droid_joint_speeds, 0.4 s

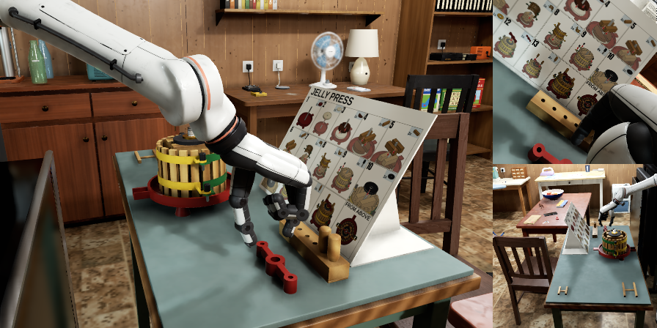R joints 42 42 73 26 45 -74, 685 -430 83, 3 0 -100, 100 -8 3, 29, tips 22 31 177, 21 102 178, 9 62 105, -14 57 94, -30 56 85. Torso joints 400. Base. Camera 354 -974 414, 44 84 -31, 89 -46 0

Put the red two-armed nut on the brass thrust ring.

[0.04, 0.10, -0.09, 0.01, -0.02, 0.01, 0.78, 0.000, 0.000, 0.000, 0.000, 0.000, 0.000, 0.000, 0.000, 0.000, 0.000, 0.000, 0.000, 0.000, 0.000, 0.000, 0.000, 0.000, 0.000, 0.000]
